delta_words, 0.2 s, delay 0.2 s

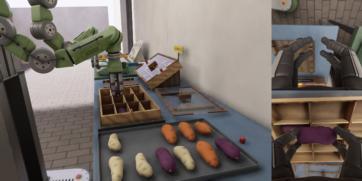R -105 277 880, 0 100 0, -21 0 98, 77, tips 19 -48 147, 18 45 147, -18 47 147, -18 -48 147. L -327 256 1470, 0 100 0, -19 0 98, 19, tips 19 17 146, 18 -17 146, -18 -17 146, -18 16 147. Base. Camera 398, -1 31 95, 100 4 0

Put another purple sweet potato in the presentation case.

R left 51 down 1 away 95 tipaway 0 close 15t500507500i500487499m500485500r500517499 L right 0t500500500i500500500m500500500r500500500 B500500500
